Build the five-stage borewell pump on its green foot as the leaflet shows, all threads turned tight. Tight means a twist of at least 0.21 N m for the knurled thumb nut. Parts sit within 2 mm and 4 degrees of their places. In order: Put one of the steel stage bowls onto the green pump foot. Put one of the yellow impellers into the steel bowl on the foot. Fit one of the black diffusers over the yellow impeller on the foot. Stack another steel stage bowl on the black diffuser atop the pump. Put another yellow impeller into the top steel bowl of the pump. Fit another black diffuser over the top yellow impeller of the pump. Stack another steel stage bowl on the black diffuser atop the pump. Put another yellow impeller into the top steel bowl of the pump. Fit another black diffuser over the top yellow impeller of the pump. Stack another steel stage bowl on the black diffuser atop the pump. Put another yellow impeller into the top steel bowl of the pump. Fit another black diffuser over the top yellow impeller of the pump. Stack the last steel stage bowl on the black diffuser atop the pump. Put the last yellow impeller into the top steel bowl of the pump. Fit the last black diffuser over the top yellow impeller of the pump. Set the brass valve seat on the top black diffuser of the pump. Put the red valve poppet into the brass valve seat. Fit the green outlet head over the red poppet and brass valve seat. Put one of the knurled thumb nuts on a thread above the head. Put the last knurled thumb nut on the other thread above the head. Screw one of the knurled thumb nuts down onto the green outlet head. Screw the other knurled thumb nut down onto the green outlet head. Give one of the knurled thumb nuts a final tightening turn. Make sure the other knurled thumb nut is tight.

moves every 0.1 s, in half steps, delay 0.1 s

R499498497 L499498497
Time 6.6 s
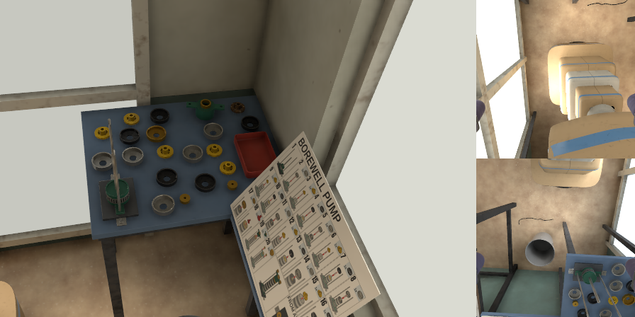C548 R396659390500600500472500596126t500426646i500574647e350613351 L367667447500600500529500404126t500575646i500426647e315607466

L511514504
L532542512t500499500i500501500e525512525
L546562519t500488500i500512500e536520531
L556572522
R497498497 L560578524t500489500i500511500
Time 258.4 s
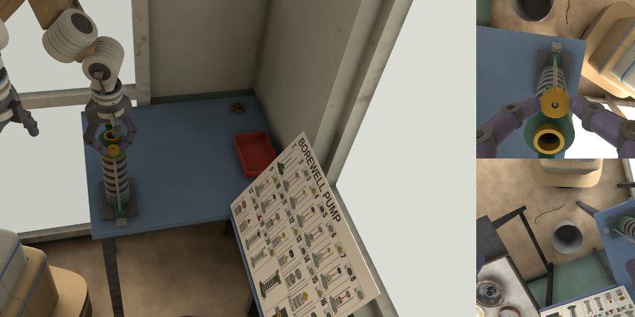C548 R427659382500600500517500598126t500426646i500574647e368612363 L454706435500600500410500457026t500521646i500478647e414622477

L499496497500418500500
L498498499500400500500
L498498499500396500500
L498498499500396500500
L496498499500396500500
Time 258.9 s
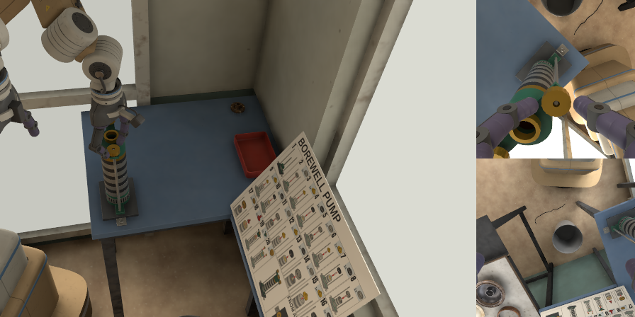C548 R428659382500600500517500598126t500426646i500574647e368612363 L454705435500600500469500405032t500525646i500476647e418626478

L496498499500394500500
L498498499500396500500e508506496
L496498499502394501500e500500494
L496496499502398501500e500502494
L496498499500396500500e499500496
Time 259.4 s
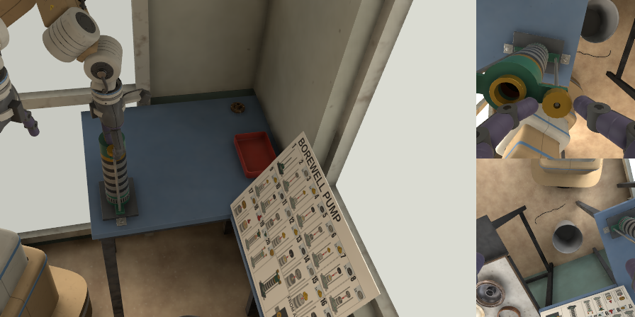C548 R428659382500600500517500598126t500426646i500574647e368612363 L454705435500600500563500423032t500525646i500476647e420627479

L498498499500398500500
L498498499500396500500e503502497
L496498499500394500500
L496496499501396498500e501502496
L498498499500396500500e497498495
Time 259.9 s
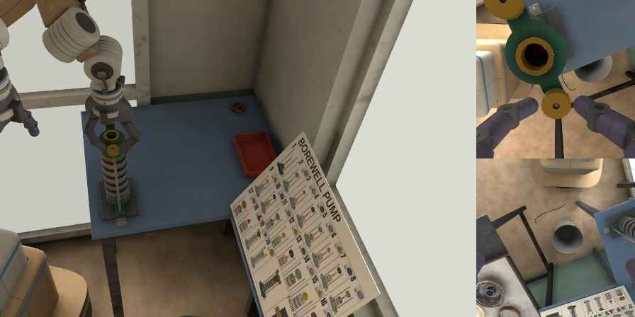C548 R428659382500600500517500598126t500426646i500574647e368612363 L454706435500600500599500511032t500525646i500476647e420628479

L496498499500396500500
L496496499500396500500e499500496
L498498499500398500500
L498496499500396500500e499500496
L498498499500396500500e497496495
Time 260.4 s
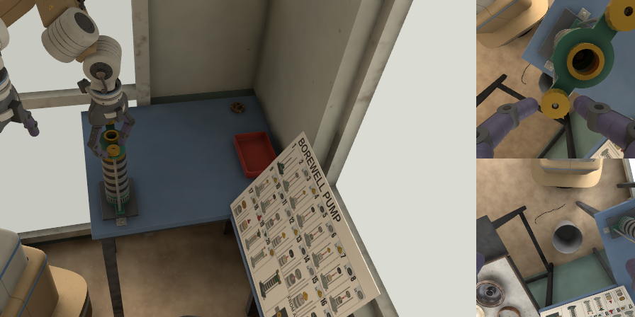C548 R427659382500600500517500598126t500426646i500574647e368612363 L454706435500600500547500588032t500525646i500476647e420628479

L496498499500394500500
L496498499500394500500e503504499
L498498499500396500500
L496496499500396500500e499500497
L496498499500402500500t500496500i500506499
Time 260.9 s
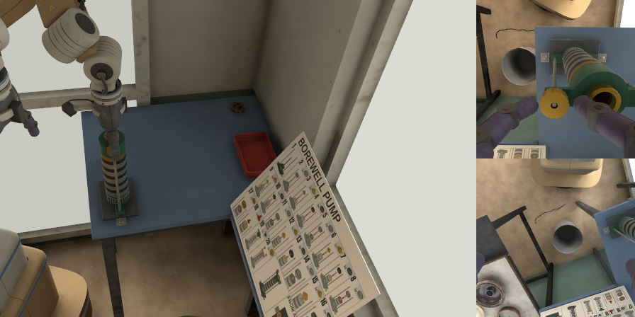C548 R428659382500600500517500598126t500426646i500574647e368612363 L454706435500600500451500587032t500525646i500476647e420628478

L496500499500438500500
L498504499t500496500i500506499
L497504501t500496501i500501500
L496500501501508498500t500499500i500503499
L496498501500544500500t500496498i500509497e491490495
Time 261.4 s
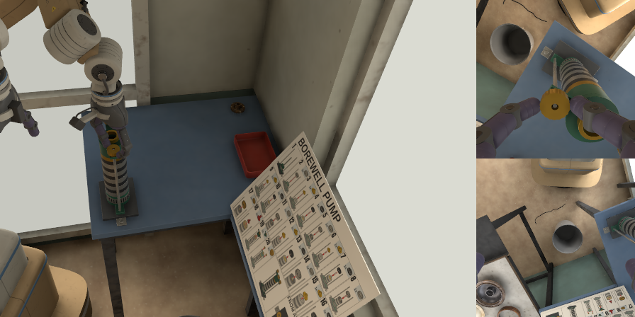C548 R428659381500600500517500598126t500426646i500574647e368612363 L454706435500600500423500564025t500520646i500478647e421629479

L498498499500584500500t500493497i500515495
L498498499500602500500t500492497i500517494
L496498499500606500500t500492497
L496498501500606500500
L496496501500604500500i500515495
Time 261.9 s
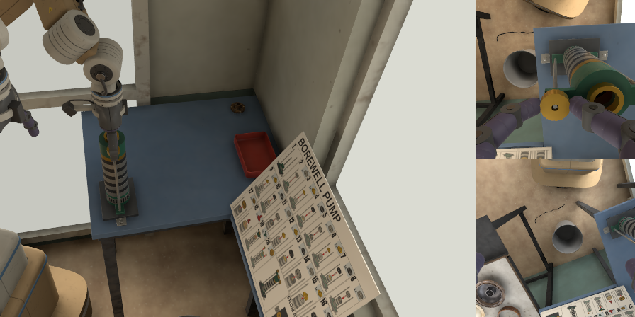C548 R428659381500600500517500598126t500426646i500574647e368612363 L455707435500600500494500600023t500520645i500480646e418625478

L496496501500604500500
L496498501500604500500e499500496
L496498501500602500500
L496496499500604500500e501502496
L496496501501602498500e503504497
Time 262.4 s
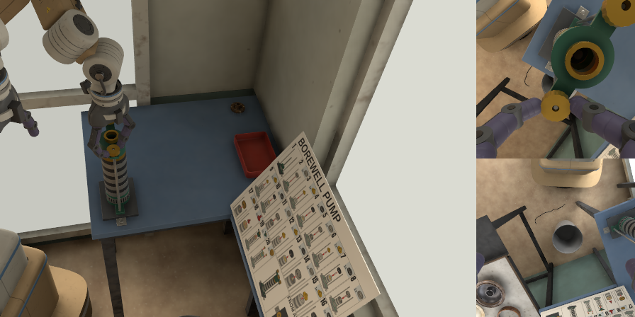C548 R428659381500600500517500598126t500426646i500574647e368612363 L454707435500600500580500560023t500520645i500481646e416624477

L497498501500606500500e503504497
L497496501500606500500e503502497
L496496499500604500500e503502497
L496498501500606500500
L497498501500606500500t500490497i500512496e501502496
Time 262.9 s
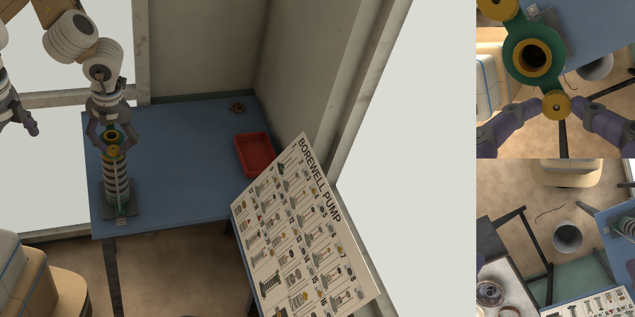C548 R428659381500600500517500598126t500426646i500574647e368612363 L454707435500600500597500476022t500521646i500482646e416624477

L498496499501604498500e505504497
L498496499500606500500e503504497
L496498499500606500500e501502496
L496498499500604500500e503502499
L496496501500606500500e503502499
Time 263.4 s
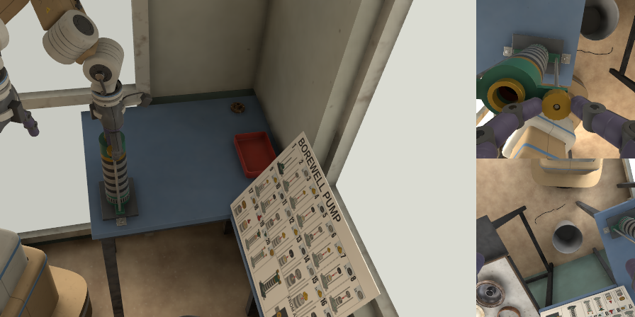C548 R428659382500600500517500598126t500426646i500574647e368612363 L454707435500600500523500403022t500521646i500482646e416624477

L496496501500606500500e503504499
L496496499500604500500
L496496499500606500500e501502496
L496496501500604500500
L496498501500598500500
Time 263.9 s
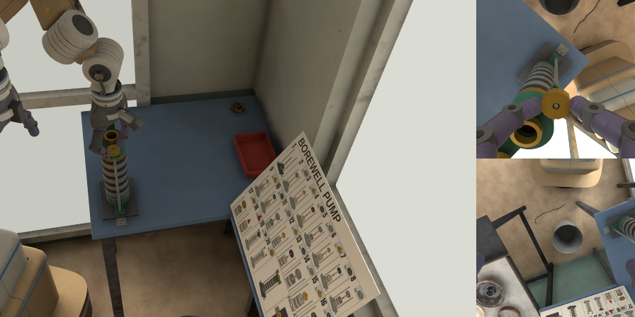C548 R428659382500600500517500598126t500426646i500574647e368612363 L454707435500600500431500427022t500520646i500481647e416623477

L496498499500562500500
L496496499500522500500
Li500515495
hold
Lt500494498i500511497
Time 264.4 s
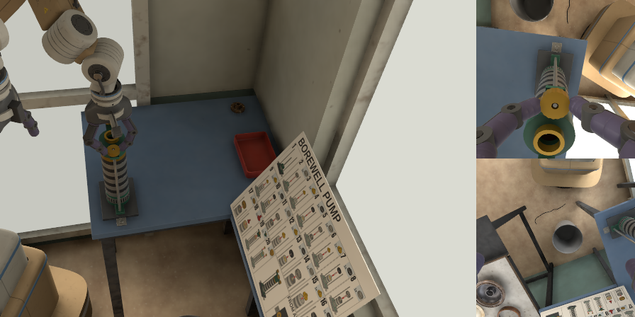C548 R428659382500600500517500598126t500426646i500574647e368612363 L454707435500600500409500458022t500519646i500480647e414622476

Lt500498499i500504499
L498494499t500501500i500499500
Lt500503500i500497500
L496494499500496500500t500501500i500500499
L496482499500484500500t500502500i500498500
L497472503500470500500t500504500i500496500
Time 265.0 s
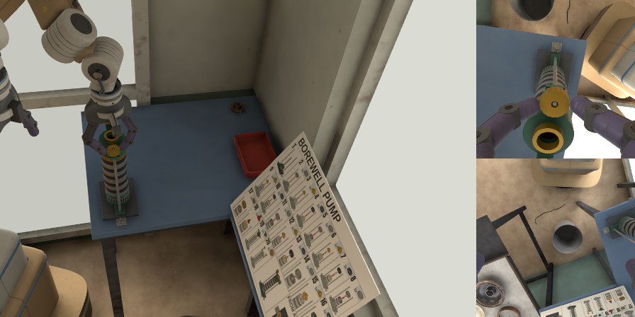C548 R428659382500600500517500598126t500426646i500574647e368612363 L454705435500600500412500453027t500522646i500478647e414622476

L491474522500462500500
L485480546500460500500t500503500
L479488569500462500500e500504570
L474494584500462500500e500508584
L476500580502462501500e495508574
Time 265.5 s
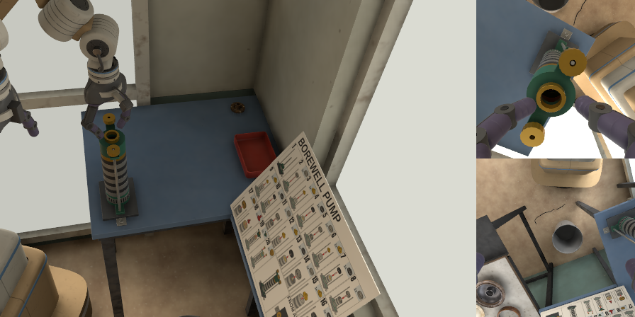C548 R428659382500600500517500598126t500426646i500574647e368612363 L451701449500600499434500425035t500526646i500474647e412621492

L479504565502458501500e493508554
L487502534502434501500
L492498510502408501500
L496498499502400501500
L499498497500396500500
